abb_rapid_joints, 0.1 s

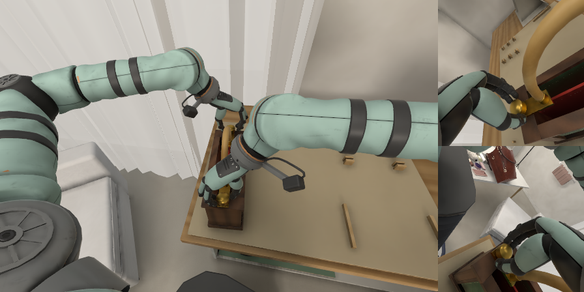R joints 102 23 -80 101 132 -61 -22, 300 137 169, 0 0 -100, -61 79 0, 27, tips 14 20 104, 20 59 105, 6 59 105. L joints 68 78 -56 113 110 -61 12, 493 208 169, -1 1 -100, -60 80 1, 28, tips 12 -19 105, 20 -59 106, 5 -59 105. Torso joints 226. Base. Head 27 42. Camera 143 39 546, 56 34 -76, 45 -89 -7
T_ROB_R: MoveAbsJ [102.0,23.4,-79.8,101.3,131.7,-60.5,-22.0], vmax, fine, tool0;
T_ROB_R: g_MoveTo 26.5;
T_ROB_R: Set_thumb [13.7,20.1,104.5];
T_ROB_R: Set_index [20.2,59.3,105.4];
T_ROB_R: Set_middle [5.6,59.1,105.1];
T_ROB_L: MoveAbsJ [67.9,78.0,-55.9,112.7,109.7,-61.4,12.1], vmax, fine, tool0;
T_ROB_L: g_MoveTo 27.7;
T_ROB_L: Set_thumb [12.0,-18.7,104.6];
T_ROB_L: Set_index [20.3,-59.1,105.7];
T_ROB_L: Set_middle [5.5,-59.1,105.3];
Set_torso [225.9];
Set_base [0.0,0.0,0.0];
Set_head [27.1,41.9];

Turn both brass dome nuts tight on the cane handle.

T_ROB_R: MoveAbsJ [99.7,17.5,-76.0,91.8,144.6,-78.5,-38.7], vmax, fine, tool0;
T_ROB_R: g_MoveTo 24.6;
T_ROB_R: Set_thumb [12.8,22.1,104.5];
T_ROB_R: Set_index [20.3,56.8,105.4];
T_ROB_R: Set_middle [5.6,57.1,105.1];
T_ROB_L: MoveAbsJ [70.5,79.8,-59.6,120.2,91.1,-62.1,46.1], vmax, fine, tool0;
T_ROB_L: g_MoveTo 25.1;
T_ROB_L: Set_thumb [12.7,-21.4,104.7];
T_ROB_L: Set_index [20.0,-56.0,105.7];
T_ROB_L: Set_middle [5.5,-56.7,105.3];
Set_base [0.1,0.1,0.0];
Set_head [26.9,42.0];
